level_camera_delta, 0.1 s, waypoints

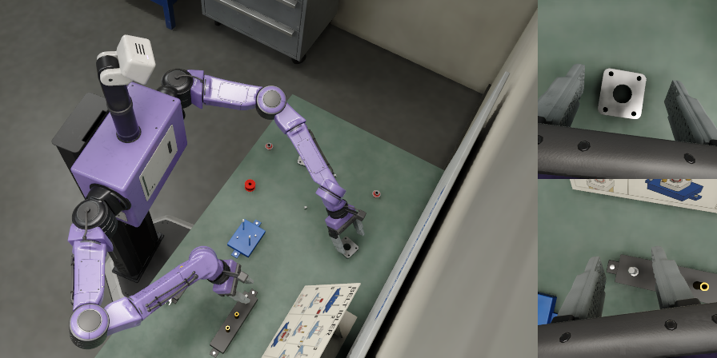R -8 1640 541, 57 82 -10, -18 0 -98, 49. L 330 1704 736, 39 82 -42, -72 0 -69, 84. Base. Camera 1775, 3 87 49, 100 -4 0

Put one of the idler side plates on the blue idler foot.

R500499500500498499500 L500549500500500500494 B500500501
